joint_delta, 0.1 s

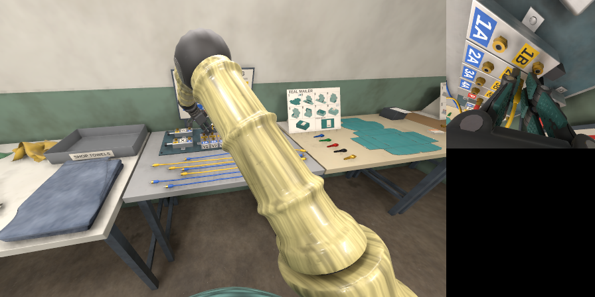R joints 129 -14 -5 69 -19 -59 96, 948 -201 77, 11 -47 -87, 98 20 2, 13. Torso joints 443. Base. Head -18 34. Camera 134 -28 510, 78 -26 -57, -32 -95 0

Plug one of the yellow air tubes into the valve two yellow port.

R499500500499500500500487 B500500500
